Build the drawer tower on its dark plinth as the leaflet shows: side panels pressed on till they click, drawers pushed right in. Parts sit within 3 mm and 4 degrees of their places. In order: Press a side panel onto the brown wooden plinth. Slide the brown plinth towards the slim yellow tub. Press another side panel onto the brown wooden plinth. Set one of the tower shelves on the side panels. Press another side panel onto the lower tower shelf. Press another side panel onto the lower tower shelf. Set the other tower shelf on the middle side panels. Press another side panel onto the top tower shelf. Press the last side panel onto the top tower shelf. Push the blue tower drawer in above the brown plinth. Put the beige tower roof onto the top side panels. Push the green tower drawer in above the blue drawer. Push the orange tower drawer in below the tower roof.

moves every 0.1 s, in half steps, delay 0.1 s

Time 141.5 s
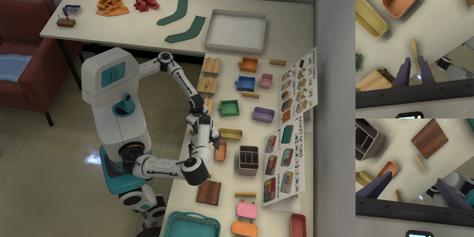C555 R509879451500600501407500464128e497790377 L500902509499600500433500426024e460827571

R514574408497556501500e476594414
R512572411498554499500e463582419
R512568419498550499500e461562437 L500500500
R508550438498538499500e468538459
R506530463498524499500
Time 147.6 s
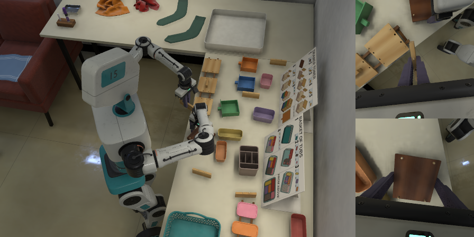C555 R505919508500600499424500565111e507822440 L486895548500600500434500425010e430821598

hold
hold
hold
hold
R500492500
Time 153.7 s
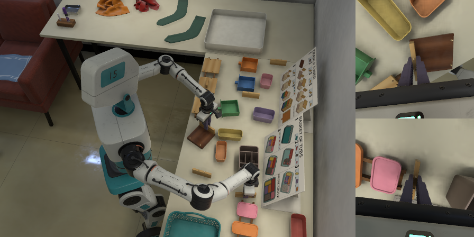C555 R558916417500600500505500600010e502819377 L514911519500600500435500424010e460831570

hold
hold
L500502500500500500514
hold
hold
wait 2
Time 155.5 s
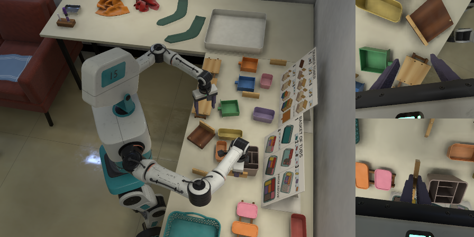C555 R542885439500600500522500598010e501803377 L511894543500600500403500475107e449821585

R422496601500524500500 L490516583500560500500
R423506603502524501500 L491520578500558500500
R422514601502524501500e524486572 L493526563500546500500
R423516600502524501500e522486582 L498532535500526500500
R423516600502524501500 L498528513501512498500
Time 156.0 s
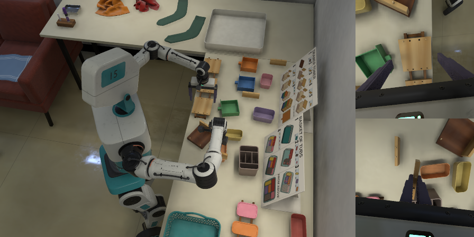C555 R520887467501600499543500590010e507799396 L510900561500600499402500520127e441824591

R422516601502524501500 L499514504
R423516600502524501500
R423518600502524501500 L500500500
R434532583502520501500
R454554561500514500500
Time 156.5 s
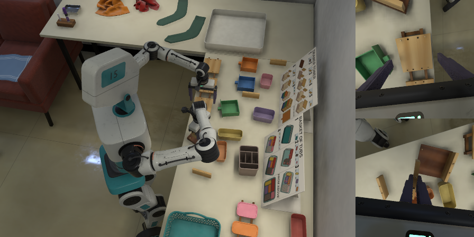C555 R500893494500600499562501579010e509801424 L509902561500600500402500522127e441825591

R474564535502508501500
R491554513503504499500
R499534502
R501514498
hold
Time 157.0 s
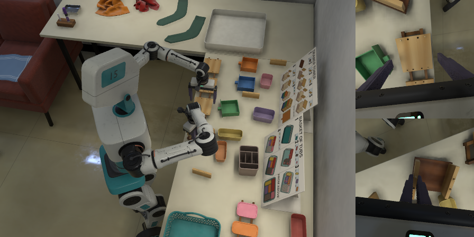C555 R496905498500600500565500576010e509808431 L509902561500600500402500522127e441825591

hold
hold
R500508500 L498514499
R498516499e499502504 L497530498502500501500
R498518499 L497548498
R500514500 L498560499
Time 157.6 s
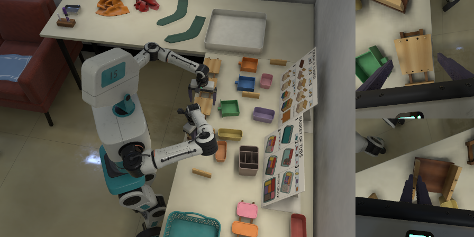C555 R496908498500600500565500576010e509809431 L509908561500600500402500522127e441827590

R501514498 L498552499
R502510501 L500532500
R500506500 L500514500
hold
L500500500
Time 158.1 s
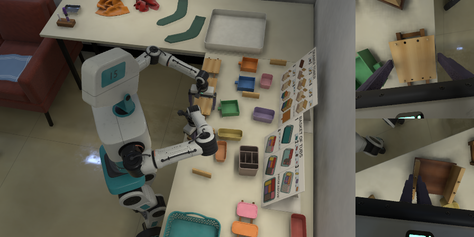C555 R496910498500600500565500576010e509810432 L509916561500600500402500522127e442831589

L500500500500500500470
hold
hold
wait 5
R500506500
R500512500
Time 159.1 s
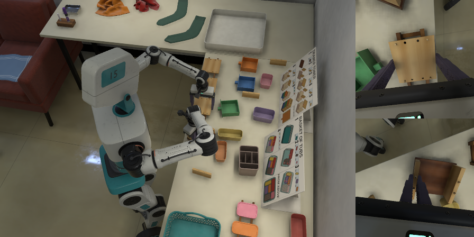C555 R496910498500600500565500576010e509810432 L509916561500600500402500522111e442831589

R500514500
R500518500
hold
hold
R501508498
R501502498
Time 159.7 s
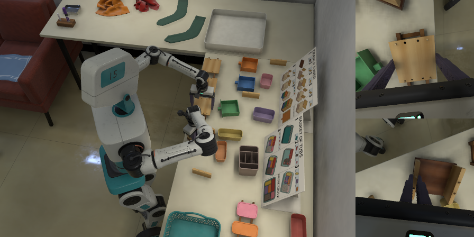C555 R496911498500600500565500576010e509810432 L509916561500600500402500522111e442831589

hold
R500500500
hold
hold
R500500500500498500514
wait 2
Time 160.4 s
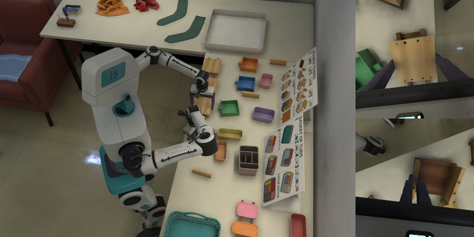C555 R496911498500600500565500576010e509810432 L509916561500600500402500522111e442831589

hold
hold
hold
R500490500 L500492500
R500472500 L500476500
R506444492498500499500 L500446500e494470508
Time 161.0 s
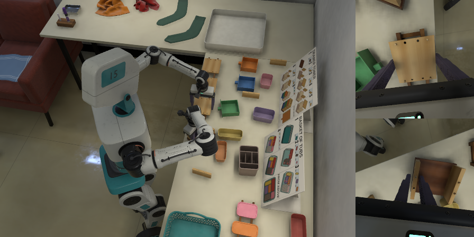C555 R496909498500600500565500576024e509809431 L509915561500600500402500522111e442830590

R512416479 L498416499e496456509
R524422451498500496500 L493406481500506500500
R541456414495498494500 L483416450499514502500
R555486390495498494500 L473438422499524502500
R560498383493498493500 L468466401500532500500
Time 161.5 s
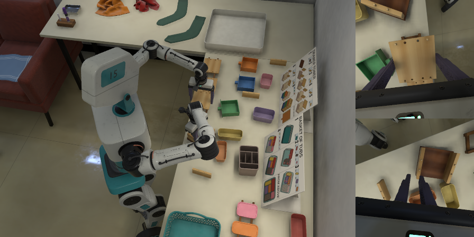C555 R503893484504600498564499577024e509798412 L506893554500600500404500529111e442820591

R560502383494498491500e487490402 L463484390502536501500e531490475
R560502383494496491500e480492402 L463492388501536503500e540492469
R558502382493496493500e475498406 L464506393499534502500e538502465
R559504385491498492500 L467524405497530501500e535512466
R559502385492498490500 L477534434497522501500
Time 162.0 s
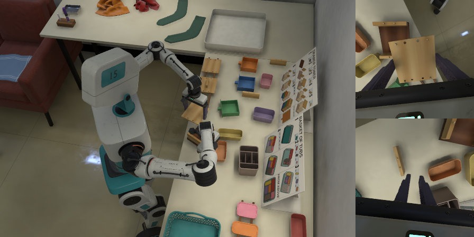C555 R520893451511599493562498579024e503798385 L496891524500600501419499559111e452820582

R559502385492498490500e459530404 L490538469500510500500
R559502385493498493500e456542412 L497528491
R559502385493498493500e452542421 L500512500
R560502383492498490500
R558502382492498490500
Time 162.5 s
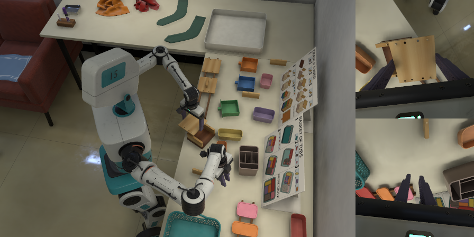C555 R536894419519597488560498580024e489807361 L494898518500600501424499565111e453823580

R559500385492498490500 L500500500
R559500385491498492500
R559502385493498493500
R559502385494498491500
R559500385492498490500
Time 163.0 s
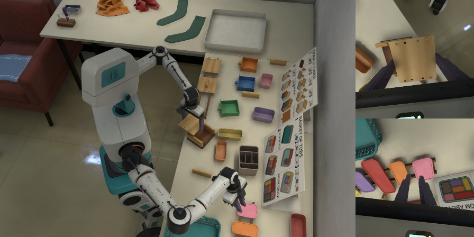C555 R552894386527595483558499582024e477813350 L494898518500600501424500565111e453823580

R559500385492498490500
R559500385492498490500
R560500386492496490500
R560500386494496491500
R560500386494498491500
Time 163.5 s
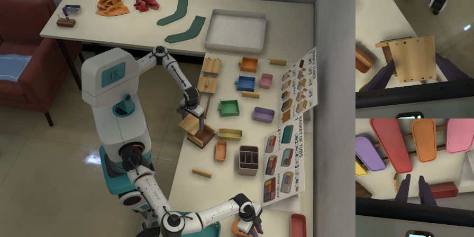C555 R568894353535591477555499583024e475816348 L494898518500600501424500565111e453823580

R560504391492498490500e526496518
R557508394492498490500
R547514416494498491500
R527528453
R514526483
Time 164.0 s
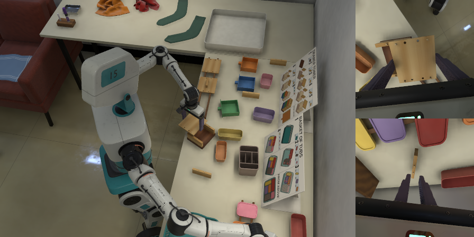C555 R582897326541587473554500584024e483817354 L494898518500600501424499565111e453823580

hold
R503502502
hold
hold
hold
hold
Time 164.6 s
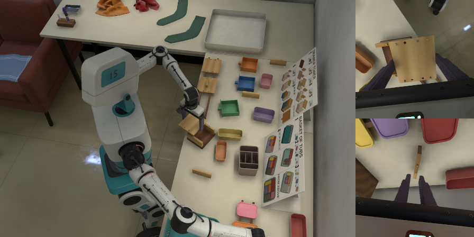C555 R583900325542587473554500584024e484818354 L494898518500600501424499565111e453823580

R501500503
hold
hold
hold
R500514500 L512502489
R502530501500498500500 L527504477498502499500
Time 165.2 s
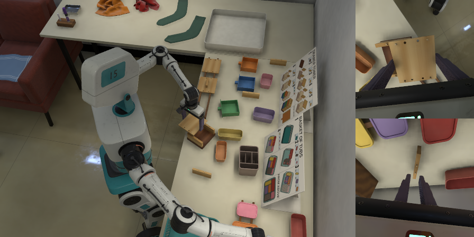C555 R583901325542587473554500584024e484818355 L495898517500600501424500565111e454823579

R502548501 L541504468
R500556500 L545506463
R500548500 L536514469
R500532500498500499476 L525520481
R499514502 L513520492
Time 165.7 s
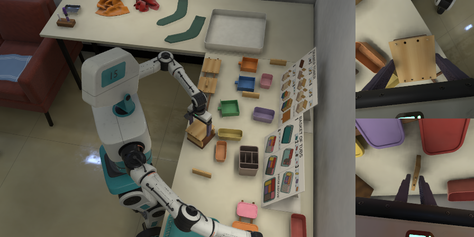C555 R583914325542587473553500585024e488824358 L505902509500600500424500565111e461826569

R497504501500500500500 L504516498
L500514500
L497512501
L498510499
hold
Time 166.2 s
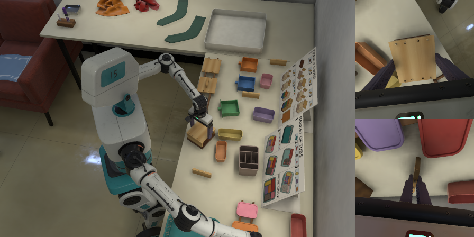C555 R583914325542586473553500585010e488824358 L505905508500600500424500565111e461828569

hold
hold
L500502500500500500517
hold
hold
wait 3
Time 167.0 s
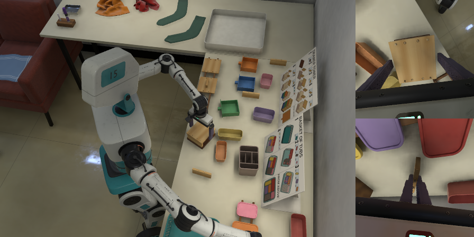C555 R583914325542586473553500585010e488824358 L505906508500600500424500565128e461828569

R500496500 L500496500
R500482500 L502484501
R500462500 L501468503
R499428502 L494444515
R497404508501496503500 L489428534
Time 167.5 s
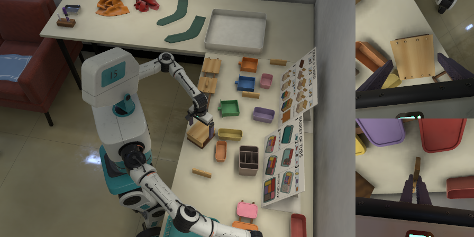C555 R583905325543586473553500585010e485820355 L505898510500600500424500565128e461824571

R481410538498484511500 L476448564e464466553
R465432570492470519500e467470478 L469478592
R453460594490458525500 L464494606
R446482608493452529500 L463500605
R442494610494450527500 L464510599
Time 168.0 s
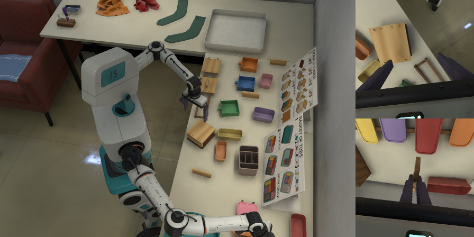C555 R573889345534592479524513596010e477814349 L496891534501600500424501565128e444819589

R441494612495448528500 L469514588
R441496615496446527500 L478518560
R442496618499444526500 L489520534
R441498615500444524500e514484512 L495514514
R440498617501444523500
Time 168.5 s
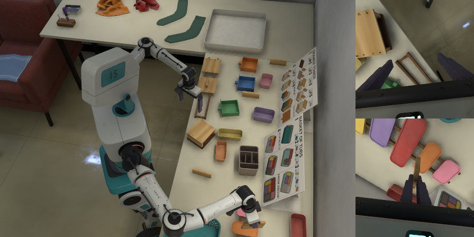C555 R557887377520597490470516594010e477812350 L491895549500600500424500565128e433822596

R440496617504442522500
R440498617506442523500
R439500618507442522500
R439502618509442518500
R440500617512444515500
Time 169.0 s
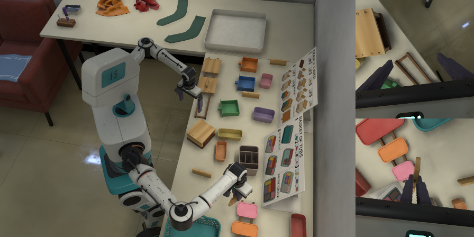C555 R541886409504600501423503564010e485809356 L491895549500600500424500565128e433822596

R440498617512444515500e537486537
R440498617514442515500e538480543
R441498615517444511500
R441498615518444510500
R441498615519444511500
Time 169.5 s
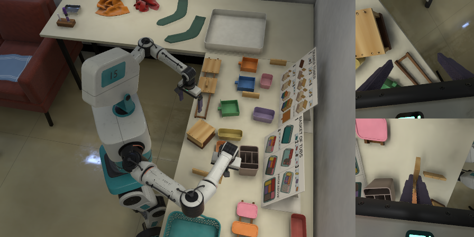C555 R525885441489599512402488513010e496805368 L491895549500600500424500565128e433822596

R441496615522446510500
R441496615524446507500e536506561
R443496613525446505500e534506564
R443498613527448504500
R445502613528450502500
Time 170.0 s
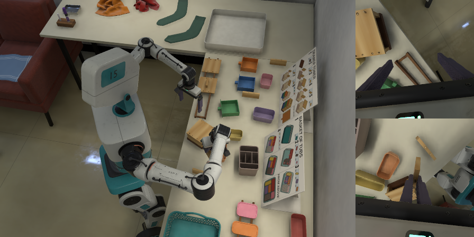C555 R509884472474594523410485459010e506808386 L491895549500600500424500565128e434821596

R446504611529450503500
R448512605529454503500
R453522594527460499500e515532563
R468528561518474498500
R485530529510488500500
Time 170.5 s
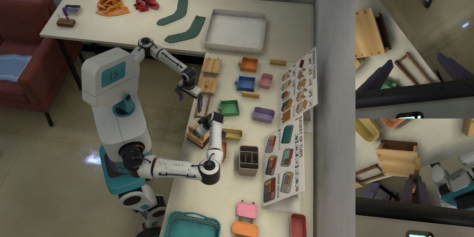C555 R496888498462587531434498425010e511816404 L491895549500600500424500565128e433822596

R496520509
hold
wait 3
R501500498
R502500497
hold
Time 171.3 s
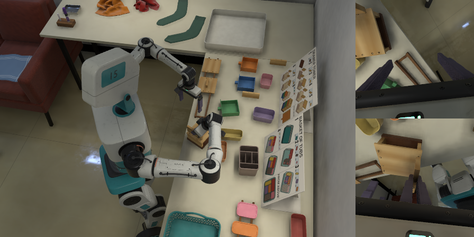C555 R495891499462586532435500424010e511818404 L491895549500600500424500565128e433822596

hold
hold
R497508501
R497516501
R497518501
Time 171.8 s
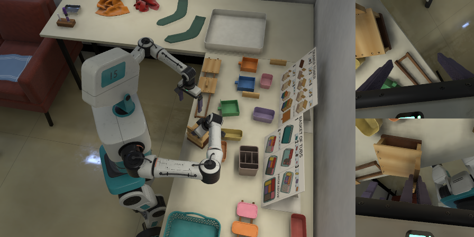C555 R495893499461586532435500424010e511819404 L491895549500600500424500565128e433822596

R500514500501500498500
R500512500
R500510500
hold
hold
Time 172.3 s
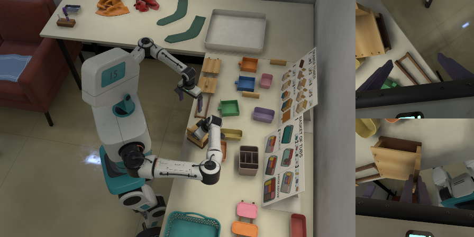C555 R495896499462587533435500424010e511821404 L491895549500600500424500565128e433822596

R500500500
hold
R500502500
R500508500
R500512500
R500516500
R500518500 L502502501
R500520500
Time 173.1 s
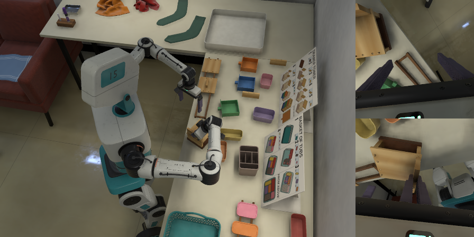C555 R495896499462586533435501424010e511821404 L491895548500600500424500565128e433822596

R500516500
R500510500498500499500
R500504500
R500502500
hold
hold
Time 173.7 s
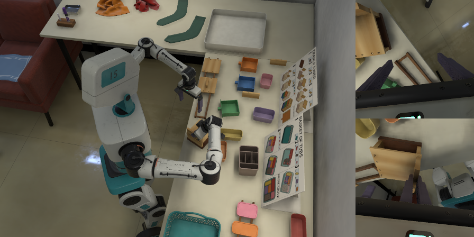C555 R495896499462586533435500424010e511821404 L491895549500600500424500565128e433822596

R500502500498500499514
hold
hold
R500502500500500500500
hold
hold
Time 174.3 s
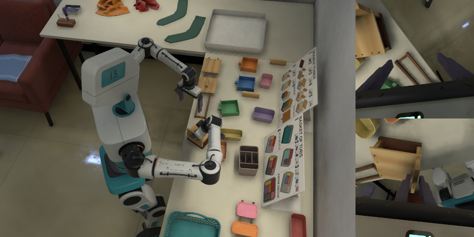C555 R495896499462586533435500424024e511821405 L491895549500600500424500565128e433822596

R500494500
R500484500
R500468500
R500450500
R500448500
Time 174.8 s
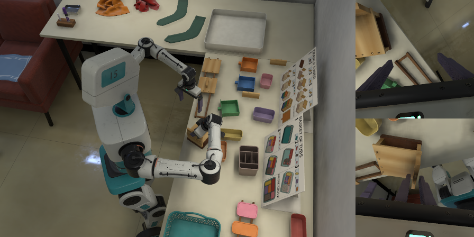C555 R495889499462587533435500424024e511818404 L491895549500600500424500565128e433822596

R500462500
R500480500
R500492500
hold
hold
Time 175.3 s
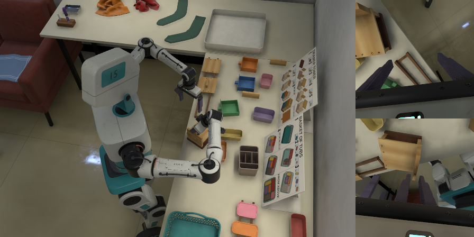C555 R495884499462587533435500424024e511815403 L491895549500600500424500565128e433822596

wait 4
R499502502
hold
R500500500
hold
hold
B500500504
B501500511
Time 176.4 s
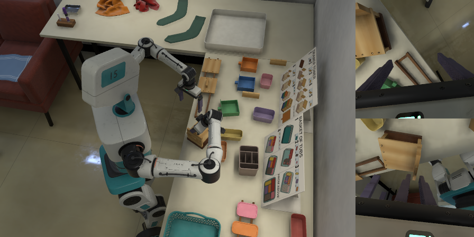C555 R495884500462587532436500424024e511816404 L491895549500600500424500565128e433822596

B503500519
B504500527
L499500502 B504500535
R499500502 B505500542
B506500548
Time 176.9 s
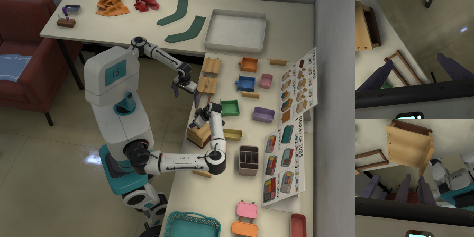C555 R492884511458587528445500417024e520816418 L483895559500600500417500556128e420822600

B507501554
B508501559
R499500502 L499500502 B509500565
B509500569
B509501573
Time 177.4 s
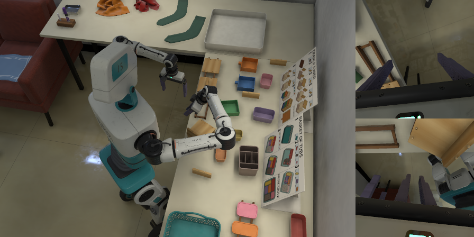C555 R483884533453587517466500406024e532816449 L463895578500600500406500534128e392822602

B510501576
B511501578
B511501579
B510501580
L497500501 B510500581
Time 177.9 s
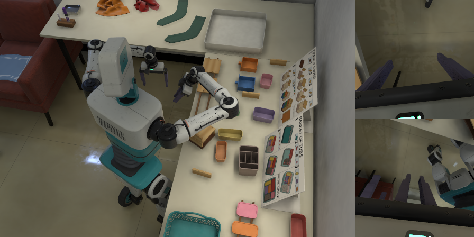C555 R465884557450587502496500400024e537816492 L432895593500600500400500505128e356822595

B510500580
B510501578
B510501575
B510501572
L501500498 B509501568
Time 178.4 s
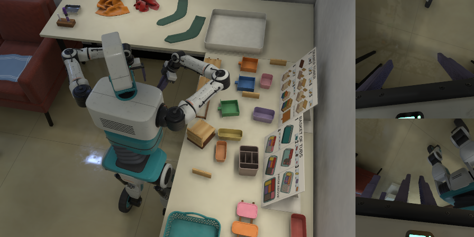C555 R440884574452587487526500403024e529816533 L397895599500600500403500475128e326822578

B508500564
B507500559
B507500553
L502500501 B506500547
B505500540
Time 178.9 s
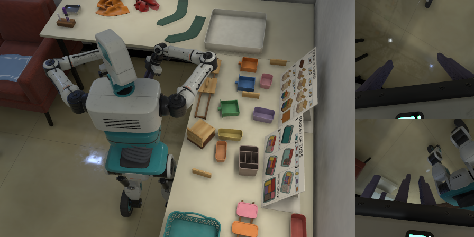C555 R420884581456587477547500412024e515816560 L373895596500600500411500454128e307822560

B504501533
B504501525
R502500501 B503500518
L502500501 B501499510
R503500499 B501500503
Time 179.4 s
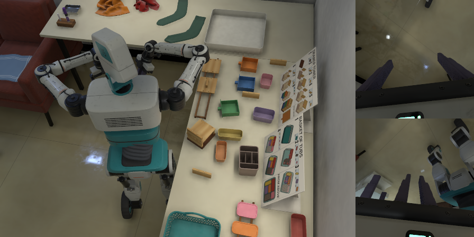C555 R411884583458587473554500416024e508816571 L363895594500600500416500446128e301822552

B506500496
B514500491
B523500487
B531500483
B538499479
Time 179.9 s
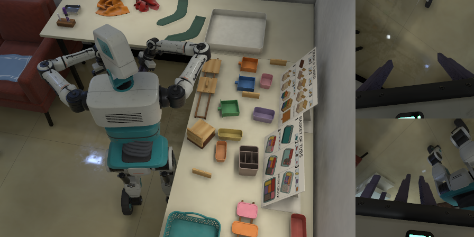C555 R415884592457587475551500414024e511816576 L367895605500600500414500450128e303822566

L502500501 B544499475
R502500501 B550499471
B555498468
B560498466
B564498464
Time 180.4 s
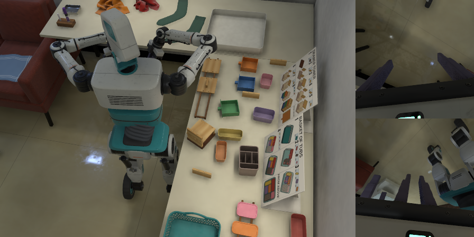C555 R428884620454587480541500409024e522816594 L382895638500600500408500460128e314822607

B566498462
B568497461
L502500501 B568497461
B568498461
B567498461
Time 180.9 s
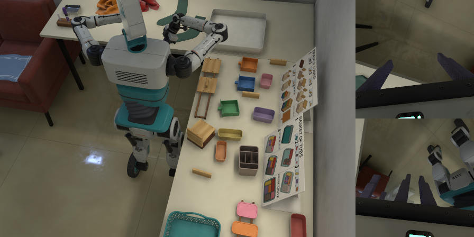C555 R450884655452587487526500404024e539816614 L408895680500600500403500474128e336822659

R500500500 B565498463
B561498465
B557498467
B552498470
B546499473
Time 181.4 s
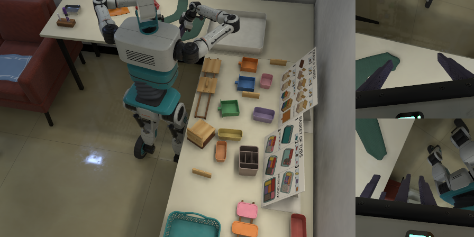C555 R474884682450586493513500401024e556816630 L435895713500600500401500487128e361822702

B540499477
B533499481
L498500499500500500500 B526500485
R498500499 B518500490
B509500495
